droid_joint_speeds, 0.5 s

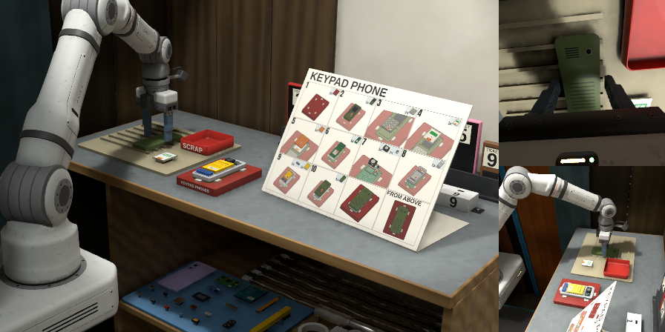R joints -24 36 83 0 61 25, 613 249 40, -1 0 -100, -1 -100 0, 66. Torso joints 345. Camera -701 -1145 665, 72 59 -35, 64 -77 1

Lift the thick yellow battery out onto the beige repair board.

[0.22, -0.30, 0.27, 0.00, 0.03, -0.22, 0.51, 0.000]
